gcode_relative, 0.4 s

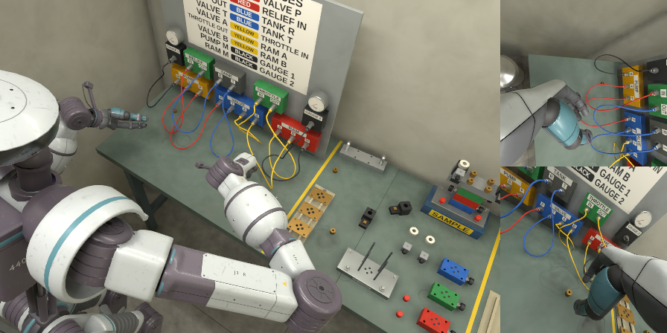R 593 -200 913, 10 0 -99, 99 0 10, 26, tips 21 26 153, 22 90 155, 9 54 92. L 545 224 999, 68 -67 -30, -18 -55 82, 30, tips 22 -33 153, 34 -83 155, 9 -83 154. Base. Camera -65 -650 2067, 50 32 -80, 56 -83 2

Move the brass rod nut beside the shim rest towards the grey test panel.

T1 G91 G1 X-33.7 Y-16.2 Z36.6 A0.2 B-6.8 C0.0 S26.5
T2 G91 G1 X0.0 Y0.0 Z0.0 A0.0 B0.0 C0.0 S29.8
